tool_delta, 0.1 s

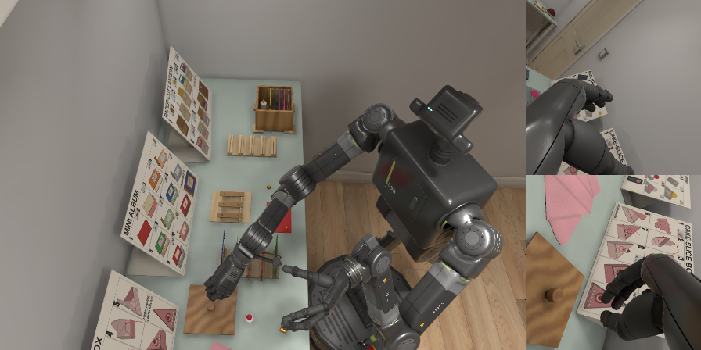R -127 1245 532, -57 81 15, -24 1 -97, 6, tips 15 36 125, 24 58 125, 6 58 125, -10 40 66, -21 39 60. L 66 898 372, -100 0 3, 3 5 100, 96, tips 15 12 123, 21 -106 124, 4 -106 125, -13 -107 122, -28 -104 102. Base. Camera 1393, 1 79 61, 100 -1 0

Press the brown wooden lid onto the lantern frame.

R503517498497501497501t500500500i500500500m500500500r500500500l500500500 L500500500500500500500t500500500i500500500m500500500 B500500500
